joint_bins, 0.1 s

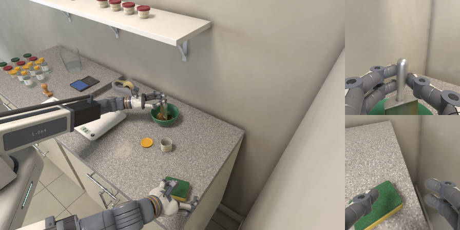R joints -19 78 20 28 -28 58, 619 89 92, 66 47 -58, 56 -83 -4, 64, tips 0 -41 145, 12 40 147, -12 40 147. L joints 52 68 118 108 -63 -28, 602 533 138, 99 -11 8, -11 -99 0, 7, tips 0 11 145, 12 -13 146, -12 -12 146. Torso joints 685. Camera 530 -238 735, 11 74 -67, 99 -15 0

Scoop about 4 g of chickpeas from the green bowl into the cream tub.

128 128 128 128 128 128 128 128 128 128 128 128 128 128 128 128 129 131 124 119 132 136 0 128 128 128 128 128 128 128 128 128 128
